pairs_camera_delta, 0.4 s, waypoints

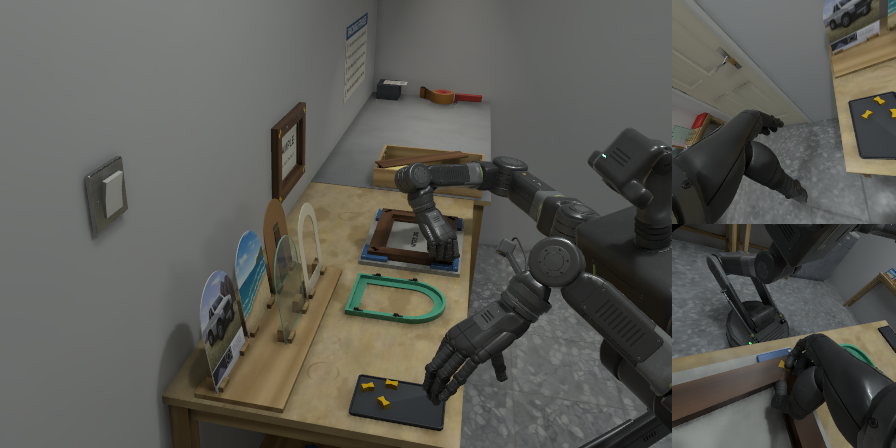R 271 87 1630, 5 81 58, 55 46 -70, 10, tips 17 28 107, 18 64 105, 7 44 74, -10 40 66, -21 39 59. L 193 232 939, -3 90 43, 96 -9 26, 96, tips 15 12 123, 21 -106 124, 4 -106 125, -13 -107 122, -28 -104 102. Base. Camera 804, 3 -90 -43

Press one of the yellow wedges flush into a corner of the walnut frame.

R: position x=+3 y=-15 z=-6 rotation rx=+0.4 ry=+0.1 rz=+0.1 grip=+2 thumb thumb_x=+0 thumb_y=-1 thumb_z=+0 index index_x=-1 index_y=+3 index_z=+4 middle middle_x=+0 middle_y=+0 middle_z=+0 ring ring_x=+0 ring_y=+0 ring_z=+0 little little_x=-1 little_y=+1 little_z=-1 | L: position x=-2 y=-1 z=+1 rotation rx=-0.1 ry=+0.0 rz=-0.1 | base forward=+0 left=+0 turn_left=+0.0
